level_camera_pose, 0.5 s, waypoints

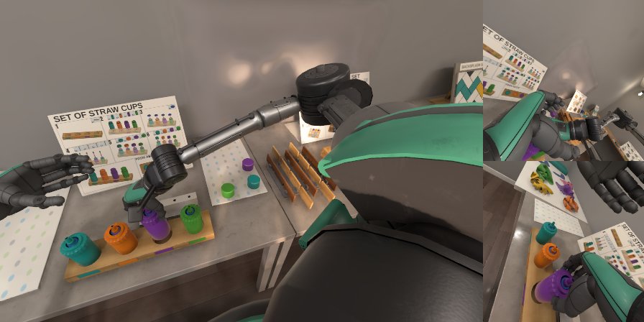R -238 464 284, 2 100 1, -98 2 21, 51, tips 15 15 124, 21 80 125, 4 80 125, -13 73 122, -27 76 109. L -309 271 239, 99 6 13, 13 -2 -99, 82, tips 15 2 124, 21 -95 125, 4 -95 125, -12 -96 122, -27 -93 108. Base. Head -44 42. Camera 612, 1 68 73, 100 -1 0
R440616321502600501402502521051t500500500i500500500m500500500r500500500l500500500 L423568310599506513513498401082t500500500i500500500m500500500r500500500l500500500 B500500500 E500500

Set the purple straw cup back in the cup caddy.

R441619321502600501402502521035t501523495i499488499m500491498r501501500 L423568310599506514514499401082i500501500l499496498 E505500
